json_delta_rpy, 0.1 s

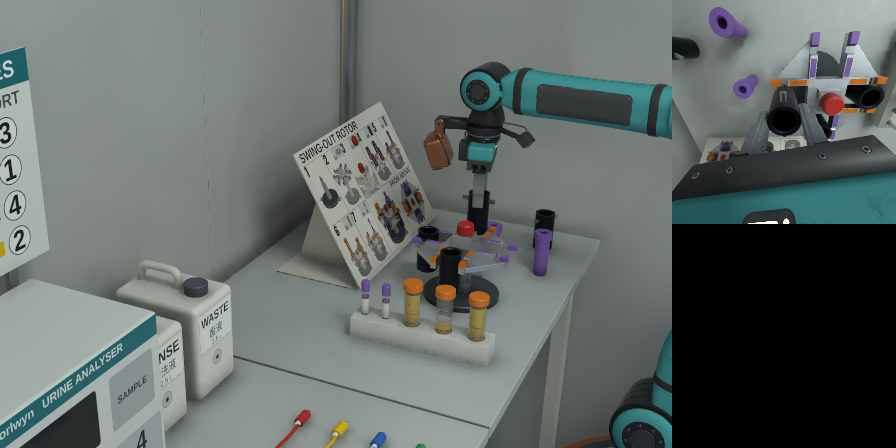R 456 6 1024, 0 0 -100, -31 95 0, 41. Camera -252 1646 1730, 49 -77 -40, -84 -54 1

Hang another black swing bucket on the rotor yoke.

{"arm": {"position": {"x": -0.1, "y": 0.3, "z": -9.5}, "grip": 0.30}}
